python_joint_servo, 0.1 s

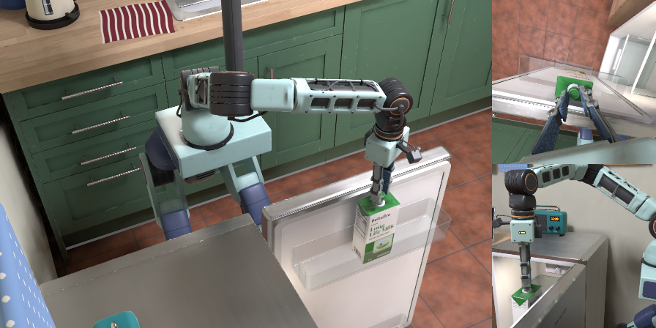R joints 12 56 80 98 -58 77 -128, 430 303 886, 1 0 -100, 46 -89 0, 26. Torso joints 252. Camera 1305 -393 1987, -68 27 -68, 40 92 -4
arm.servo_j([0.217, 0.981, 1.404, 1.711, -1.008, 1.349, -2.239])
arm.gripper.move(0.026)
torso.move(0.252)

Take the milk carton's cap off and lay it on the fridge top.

arm.servo_j([0.219, 0.964, 1.420, 1.693, -0.986, 1.373, -2.253])
arm.gripper.move(0.015)
